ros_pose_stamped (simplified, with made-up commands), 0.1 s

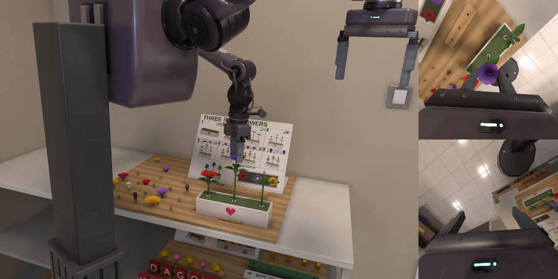R 290 -439 557, 0 0 -100, 0 100 0, 110. L 435 8 237, 0 1 -100, -47 -89 -1, 48. Base. Camera -395 -692 622, 68 68 -29, 71 -70 3
right_pose: {position: {x: 0.2902, y: -0.4394, z: 0.5573}, orientation: {x: 0.001, y: -1.000, z: -0.001, w: 0.001}}
right_gripper: {position: 0.1100}
left_pose: {position: {x: 0.4349, y: 0.0082, z: 0.2374}, orientation: {x: -0.971, y: 0.240, z: 0.001, w: 0.004}}
left_gripper: {position: 0.0480}
base: {forward: 0.0000, left: 0.0000, turn_left: 0.000}

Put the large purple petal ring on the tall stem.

right_pose: {position: {x: 0.2904, y: -0.4397, z: 0.5572}, orientation: {x: 0.001, y: -1.000, z: 0.000, w: 0.001}}
left_pose: {position: {x: 0.4355, y: 0.0079, z: 0.2257}, orientation: {x: -0.969, y: 0.248, z: 0.002, w: 0.004}}
left_gripper: {position: 0.0476}
